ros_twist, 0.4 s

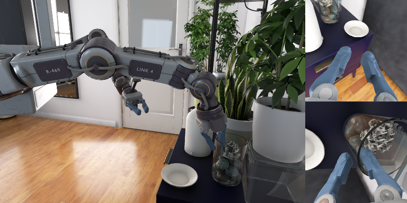R 597 -341 762, 30 -2 -95, 95 -6 30, 13. L 424 -99 797, 31 -88 -36, -95 -29 -11, 16. Base. Camera 301 -777 1023, 23 94 -27, 97 -23 1

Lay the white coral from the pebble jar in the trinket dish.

right_twist: {linear: {x: -0.001, y: 0.000, z: -0.002}, angular: {x: 0.00, y: 0.00, z: 0.00}}
right_gripper: {position: 0.000}
left_twist: {linear: {x: 0.000, y: 0.000, z: 0.000}, angular: {x: 0.00, y: 0.00, z: 0.00}}
left_gripper: {position: 0.016}
cmd_vel: {linear: {x: 0.000, y: 0.000}, angular: {z: 0.000}}
